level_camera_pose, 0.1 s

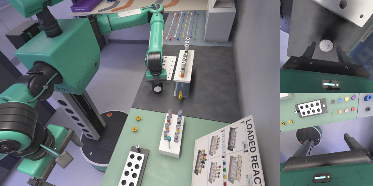R -268 427 148, 0 100 0, -28 0 -96, 110. L 2 700 665, -1 100 0, 100 1 -3, 66. Base. Camera 748, -11 74 67, 99 15 0
R433607287500600500472500404110 L501675416499600500600501497066 B500500500

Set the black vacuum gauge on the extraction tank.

L500679416
